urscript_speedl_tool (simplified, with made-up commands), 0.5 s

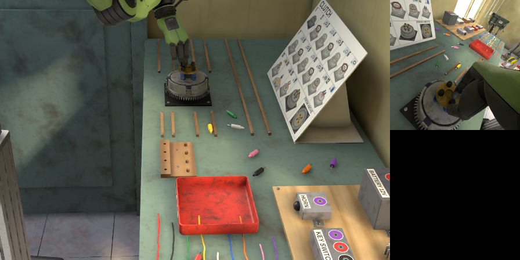R -16 707 1529, 14 99 5, 34 0 -94, 6, tips 15 32 124, 15 62 125, 7 44 74, -10 40 66. Base. Camera 814, 2 53 85, 100 -3 0

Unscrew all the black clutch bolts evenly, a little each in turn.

speedl(in_tool([-0.002, -0.001, -0.001, 0.00, -0.03, -0.05]), a=5)
rq_move(255)
set_thumb([0.001, 0.015, -0.004])
set_index([0.004, -0.014, -0.004])
set_middle([0.000, 0.000, -0.002])
set_ring([0.000, 0.000, -0.002])
set_base([0.000, 0.000, 0.000])
